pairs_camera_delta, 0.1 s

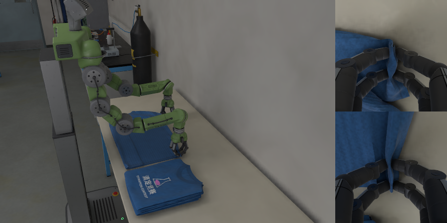R 68 249 1633, 1 89 46, 94 -16 30, 1, tips 18 -10 144, 18 7 143, -18 8 143, -18 -8 144. L 2 38 2045, 1 89 46, 96 13 -26, 3, tips 18 11 144, 18 -8 143, -18 -9 143, -18 8 144. Base. Camera 982, 0 -89 -46

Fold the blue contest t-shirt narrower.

R: position x=-3 y=+2 z=+0 rotation rx=+0.0 ry=-0.1 rz=+0.1 grip=-1 thumb thumb_x=+0 thumb_y=+17 thumb_z=-9 index index_x=+0 index_y=-23 index_z=-13 middle middle_x=+0 middle_y=-24 middle_z=-13 ring ring_x=+0 ring_y=+24 ring_z=-13 | L: position x=-1 y=+1 z=+1 rotation rx=-0.1 ry=-0.1 rz=+0.1 grip=-3 thumb thumb_x=+0 thumb_y=-23 thumb_z=-12 index index_x=+0 index_y=+29 index_z=-17 middle middle_x=+0 middle_y=+30 middle_z=-18 ring ring_x=+0 ring_y=-30 ring_z=-18
